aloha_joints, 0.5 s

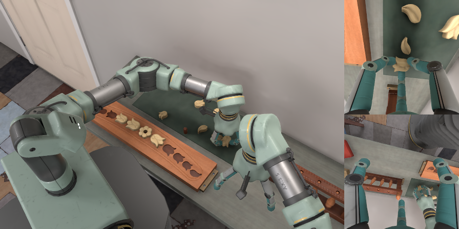R joints 98 42 -75 118 -124 132 120, 414 -184 251, 0 0 -100, 0 100 0, 142, tips 0 -82 147, 71 41 147, -71 41 147. L joints 76 15 -81 81 -142 114 82, 542 45 46, 0 0 -100, 57 82 0, 29, tips 0 23 146, 20 -11 146, -19 -11 147. Torso joints 261. Base. Camera 67 -439 1134, 29 51 -81, 82 -57 -7
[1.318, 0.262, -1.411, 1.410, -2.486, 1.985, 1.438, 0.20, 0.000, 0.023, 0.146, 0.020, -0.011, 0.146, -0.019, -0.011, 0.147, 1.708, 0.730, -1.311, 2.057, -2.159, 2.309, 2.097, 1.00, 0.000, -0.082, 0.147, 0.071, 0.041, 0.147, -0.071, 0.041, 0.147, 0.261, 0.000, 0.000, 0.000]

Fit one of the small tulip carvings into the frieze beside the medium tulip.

[1.417, 0.574, -1.435, 1.853, -2.363, 2.034, 1.197, 0.10, 0.000, 0.019, 0.145, 0.015, -0.009, 0.144, -0.014, -0.008, 0.144, 1.708, 0.730, -1.311, 2.057, -2.159, 2.309, 2.097, 1.00, 0.000, -0.082, 0.147, 0.071, 0.041, 0.147, -0.071, 0.041, 0.147, 0.261, 0.000, 0.000, 0.000]
